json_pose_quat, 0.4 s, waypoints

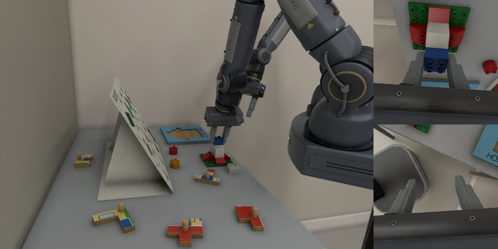R 365 -94 144, 13 32 -94, 93 -37 0, 56. L 397 85 80, 21 -28 -94, 79 61 0, 32. Base. Camera 145 879 367, 41 -87 -28, -90 -43 4
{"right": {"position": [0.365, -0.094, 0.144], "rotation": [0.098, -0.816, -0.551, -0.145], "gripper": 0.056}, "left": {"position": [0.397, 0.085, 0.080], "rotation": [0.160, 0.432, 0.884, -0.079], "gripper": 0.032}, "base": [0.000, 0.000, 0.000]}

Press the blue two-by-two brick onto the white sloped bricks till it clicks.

{"right": {"position": [0.366, -0.094, 0.144]}, "left": {"position": [0.396, 0.087, 0.085], "rotation": [0.156, 0.433, 0.884, -0.078], "gripper": 0.000}}
